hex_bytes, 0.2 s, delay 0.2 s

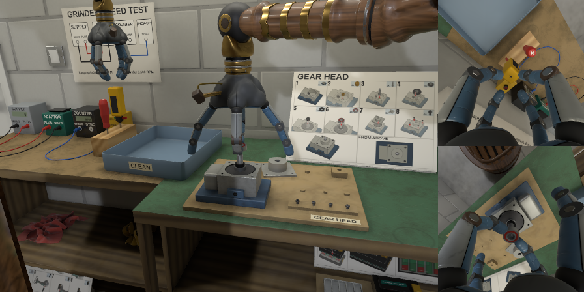R 39 259 706, 0 100 0, 13 0 99, 29, tips 0 -24 162, 116 0 176, 0 25 162, -116 0 177. L -392 120 1171, 0 100 0, -27 0 -96, 52, tips 0 36 179, 36 0 179, 0 -35 178, -35 0 179. Base. Camera 1251, -1 33 94, 100 4 0

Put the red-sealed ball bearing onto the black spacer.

800800800800800800EDE8008008007FF80080E7F480880D800800800800800800800800800BBA800800800800800800800800800800800800800800800
